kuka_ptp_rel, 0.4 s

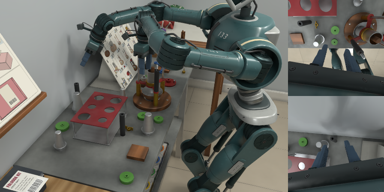R joints 94 23 -91 66 71 -71 48, 679 -147 212, 50 -1 -86, -3 -100 -1, 44. L joints 106 17 -91 98 106 -91 48, 408 6 246, 0 0 -100, -54 -84 0, 44. Torso joints 386. Base. Camera 471 1159 828, -4 -85 -53, -100 5 1

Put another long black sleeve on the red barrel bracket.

R: PTP_REL {A1 -5.51, A2 -11.24, A3 -3.14, A4 -17.00, A5 -6.28, A6 6.60, A7 7.51}
L: PTP_REL {A1 -5.67, A2 8.21, A3 -4.61, A4 -2.53, A5 -6.14, A6 3.78, A7 -5.08}
SET_torso({t1 1.4})
